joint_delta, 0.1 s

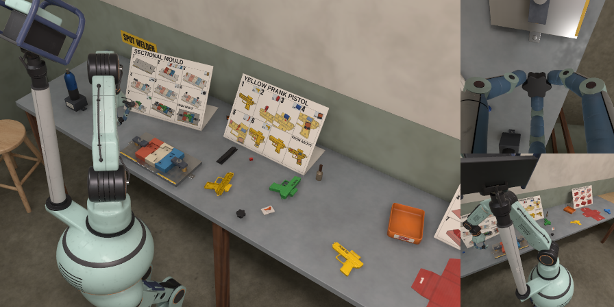R joints -45 31 93 -8 50 -108, 363 379 127, 0 1 -100, -93 38 1, 30, tips 0 -25 146, 20 12 146, -19 11 146. Torso joints 254. Base. Camera -675 -955 1444, 59 42 -68, 58 -82 0

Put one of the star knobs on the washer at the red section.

R546461569504467230486t500510496i486492493m514492493
